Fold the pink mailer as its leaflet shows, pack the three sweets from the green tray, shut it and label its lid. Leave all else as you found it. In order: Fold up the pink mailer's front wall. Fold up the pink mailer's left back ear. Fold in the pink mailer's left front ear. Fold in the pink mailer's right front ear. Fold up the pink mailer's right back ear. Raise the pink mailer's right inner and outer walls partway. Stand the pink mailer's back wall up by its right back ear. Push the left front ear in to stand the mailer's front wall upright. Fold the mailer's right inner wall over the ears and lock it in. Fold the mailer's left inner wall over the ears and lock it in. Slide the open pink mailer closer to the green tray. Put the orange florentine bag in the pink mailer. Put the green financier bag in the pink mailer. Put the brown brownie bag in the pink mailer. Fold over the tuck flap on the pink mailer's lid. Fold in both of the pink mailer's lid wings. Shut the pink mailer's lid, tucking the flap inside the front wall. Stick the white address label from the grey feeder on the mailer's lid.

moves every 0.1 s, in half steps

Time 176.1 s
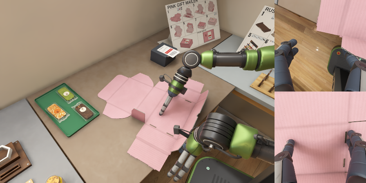C546 R540670396484598512550498586126t500425646i512574647m488573647e638592386 L537660319461590482540535585112t500565646i512436647m488437647e624584269

L437482557
Rm500494502 L450470567
L472468575
Rt500502500 L490472582
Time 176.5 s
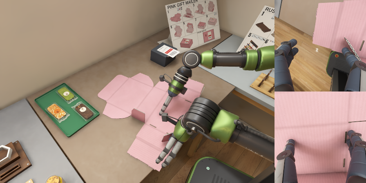C546 R540670396484598511550498586126t500425646i512574647m488574646e638592386 L529656330460590482541535584111t500564646i512436647m488437647e614588274

L511480581
Rt500502500 L526488578
L541498569
Rm500494503 L554508558t500502499
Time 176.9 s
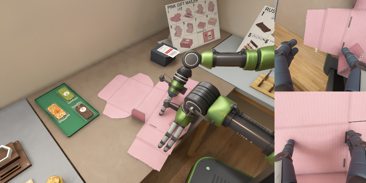C546 R540670396484598512550498586126t500425646i512574647m488574646e638592386 L532654341460590482540535585111t500564646i512436647m488437647e606590274

L558516544
L558518532
Rt500502500 L551520517
L541518509
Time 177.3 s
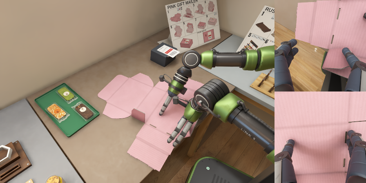C546 R540670396484598512550498586126t500425645i512574647m488574647e638592386 L541656347460590482540535585112t500565645i512436647m488437647e604590271

Rm500494502 L530514502
L519510500
L512506500
Rt500502502 Lt500501500
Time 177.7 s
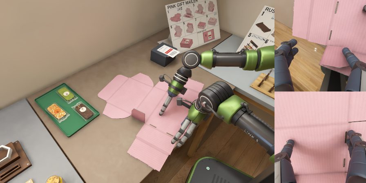C546 R540670396484598512550497586126t500425645i512574647m488574647e638592386 L545658347460590482540535585112t500565645i512436647m488437647e604589269

L503500501
Rt500503502
Rm500495502
hold
R509494499t500509500i500495500m500491500 L500476496t500510500i500491500m500491500
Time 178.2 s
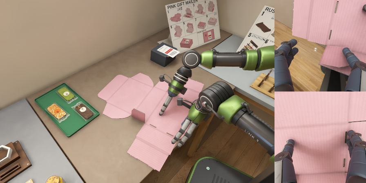C546 R540670396484598512550498586126t500425646i512574647m488574647e638592386 L545658347461590482540535585113t500566645i512436647m488437647e604589269

R509454499t500510500m500490500 L499436484t500509501i500490500m500490500
R518416505502500499500t500505500m500495500 L498404485504500502500t500510500m500492500
R534388516506502498500t500504500i500496500m500497500 L492392498510502505500t500507499
R563396529512504497500i500496500 L484416531519502512500m500499500
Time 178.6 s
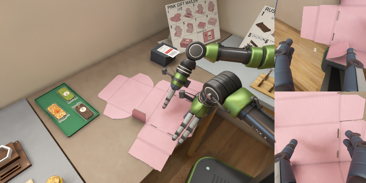C546 R542661397485598512550497586117t500432646i512568647m488566647e642592385 L544647346460590484540533585126t500578645i512426647m488426647e606588267

R588418541517506494500t500501500i500501500m500501500 L472458572527504516500t500499500
R603440551521506492500t500511502i500493501m500492501 L465496605532504520500t500496501
R610452558522508491500t500501500i500498500m500499500 L458518624537506521500
R613456559523508492500t500506501i500495501m500496501 L458524628538506523500
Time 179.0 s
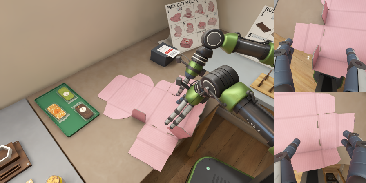C546 R559648406489596524553485583106t500439647i512563648m488562648e655592382 L538643362450587502540521589126t500576646i512426647m488426647e603590270

R615456558523508492500t500495499i500501499m500503499 L458526628540506522500
R617456554523508492500m500502499 L463540618537506521500
R620456552522506491500t500496499 L468566599532504517500
R622464539521506492500 L477594569522504512500
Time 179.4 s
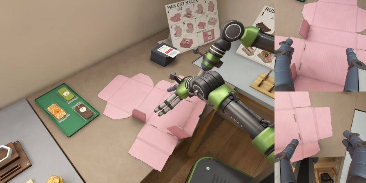C546 R578641416494593536555473579111t500435646i512563647m488564647e668590376 L531650381441579519540509591126t500575646i512426647m488426647e597592278

R626474520519506493500 L489616538514502508500
R625492492515504493500 L495614515
R622512465 L501594502
R601544455 L502568496
